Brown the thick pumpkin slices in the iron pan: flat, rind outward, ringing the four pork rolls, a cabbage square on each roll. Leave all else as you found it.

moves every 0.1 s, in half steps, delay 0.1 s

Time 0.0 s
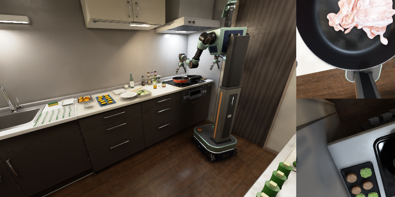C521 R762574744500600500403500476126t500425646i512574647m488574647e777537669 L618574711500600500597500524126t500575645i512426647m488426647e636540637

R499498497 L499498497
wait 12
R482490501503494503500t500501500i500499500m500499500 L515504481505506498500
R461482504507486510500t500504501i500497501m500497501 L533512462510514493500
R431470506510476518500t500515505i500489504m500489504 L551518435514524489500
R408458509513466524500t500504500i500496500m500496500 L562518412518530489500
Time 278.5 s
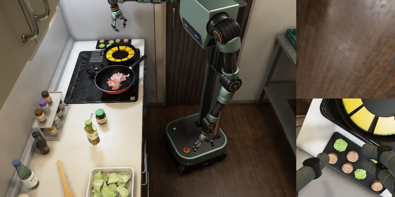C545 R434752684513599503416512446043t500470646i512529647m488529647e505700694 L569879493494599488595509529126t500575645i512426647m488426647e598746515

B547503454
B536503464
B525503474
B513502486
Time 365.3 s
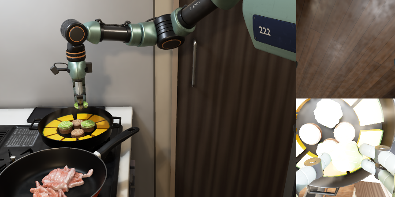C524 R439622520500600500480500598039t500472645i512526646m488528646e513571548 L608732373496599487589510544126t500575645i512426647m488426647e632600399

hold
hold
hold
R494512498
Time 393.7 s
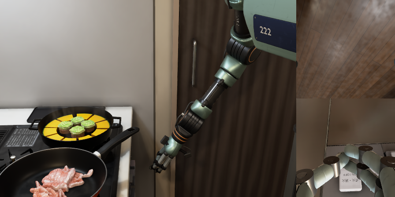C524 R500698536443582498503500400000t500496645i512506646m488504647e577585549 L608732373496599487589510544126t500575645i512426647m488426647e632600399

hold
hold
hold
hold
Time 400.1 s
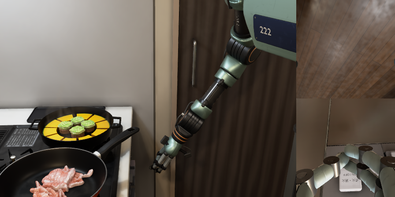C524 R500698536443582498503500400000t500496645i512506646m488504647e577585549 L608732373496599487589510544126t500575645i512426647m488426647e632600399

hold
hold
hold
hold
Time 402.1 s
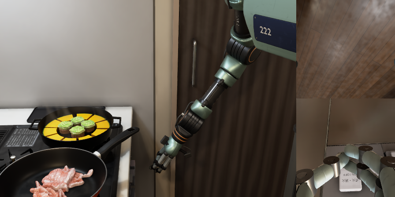C524 R500698536443582498503500400000t500496645i512506646m488504647e577585549 L608732373496599487589510544126t500575645i512426647m488426647e632600399

hold
hold
hold
hold
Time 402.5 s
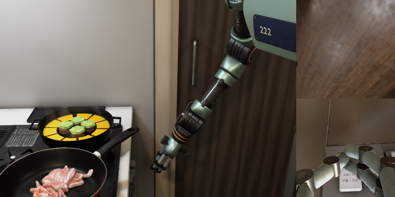C524 R500698536443582498503500400000t500496645i512506646m488504647e577585549 L608732373496599487589510544126t500575645i512426647m488426647e632600399

hold
hold
hold
hold
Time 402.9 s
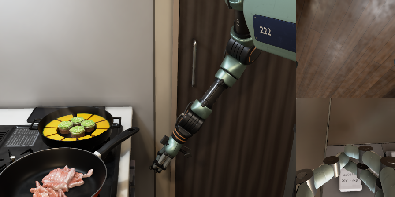C524 R500698536443582498503500400000t500496645i512506646m488504647e577585549 L608732373496599487589510544126t500575645i512426647m488426647e632600399

hold
hold
hold
hold
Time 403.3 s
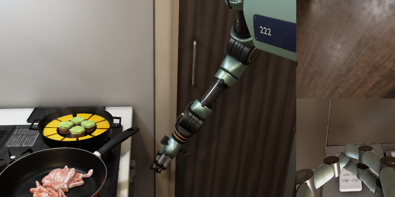C524 R500698536443582498503500400000t500496645i512506646m488504647e577585549 L608732373496599487589510544126t500575645i512426647m488426647e632600399

hold
hold
hold
hold
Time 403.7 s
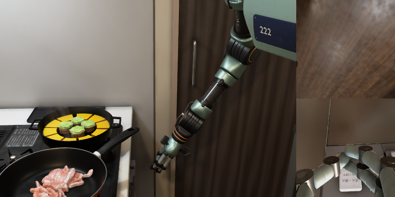C524 R500698536443582498503500400000t500496645i512506646m488504647e577585549 L608732373496599487589510544126t500575645i512426647m488426647e632600399

hold
hold
hold
hold
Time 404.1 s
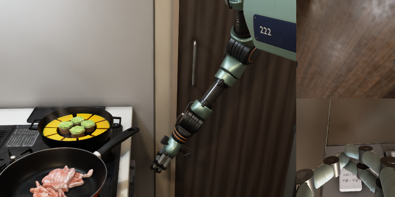C524 R500698536443582498503500400000t500496645i512506646m488504647e577585549 L608732373496599487589510544126t500575645i512426647m488426647e632600399

hold
hold
hold
hold
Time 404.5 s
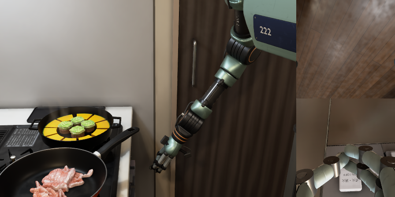C524 R500698536443582498503500400000t500496645i512506646m488504647e577585549 L608732373496599487589510544126t500575645i512426647m488426647e632600399

hold
hold
hold
hold
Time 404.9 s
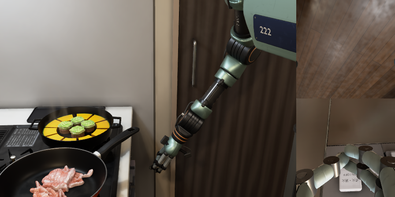C524 R500698536443582498503500400000t500496645i512506646m488504647e577585549 L608732373496599487589510544126t500575645i512426647m488426647e632600399

hold
hold
hold
hold
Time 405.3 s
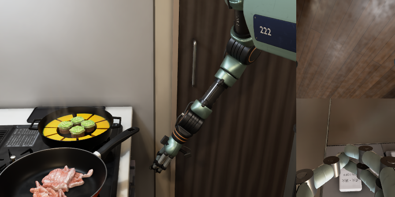C524 R500698536443582498503500400000t500496645i512506646m488504647e577585549 L608732373496599487589510544126t500575645i512426647m488426647e632600399

hold
hold
hold
hold
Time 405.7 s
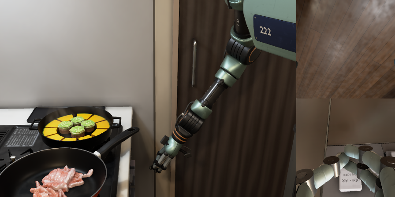C524 R500698536443582498503500400000t500496645i512506646m488504647e577585549 L608732373496599487589510544126t500575645i512426647m488426647e632600399

hold
hold
hold
hold
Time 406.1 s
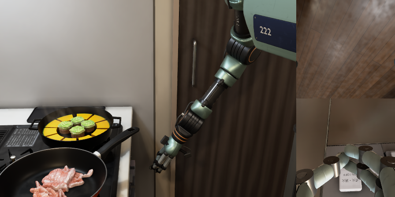C524 R500698536443582498503500400000t500496645i512506646m488504647e577585549 L608732373496599487589510544126t500575645i512426647m488426647e632600399

hold
hold
hold
hold
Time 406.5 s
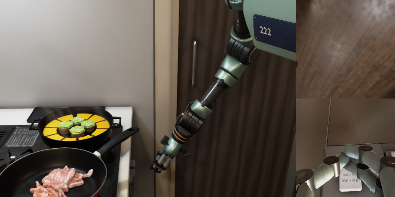C524 R500698536443582498503500400000t500496645i512506646m488504647e577585549 L608732373496599487589510544126t500575645i512426647m488426647e632600399

hold
hold
hold
hold
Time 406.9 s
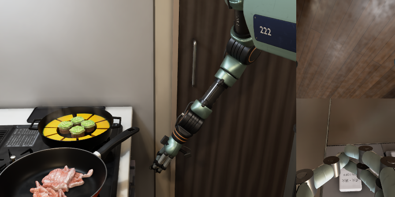C524 R500698536443582498503500400000t500496645i512506646m488504647e577585549 L608732373496599487589510544126t500575645i512426647m488426647e632600399

hold
hold
hold
hold
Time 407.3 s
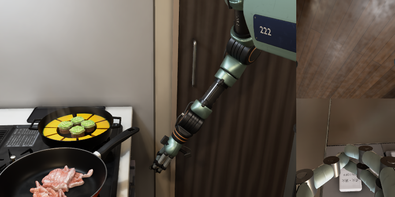C524 R500698536443582498503500400000t500496645i512506646m488504647e577585549 L608732373496599487589510544126t500575645i512426647m488426647e632600399

hold
hold
hold
hold
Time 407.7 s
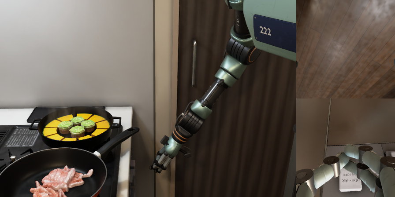C524 R500698536443582498503500400000t500496645i512506646m488504647e577585549 L608732373496599487589510544126t500575645i512426647m488426647e632600399

hold
hold
hold
hold
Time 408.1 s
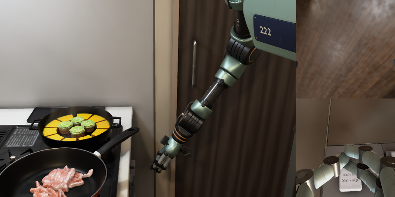C524 R500698536443582498503500400000t500496645i512506646m488504647e577585549 L608732373496599487589510544126t500575645i512426647m488426647e632600399

hold
hold
hold
hold
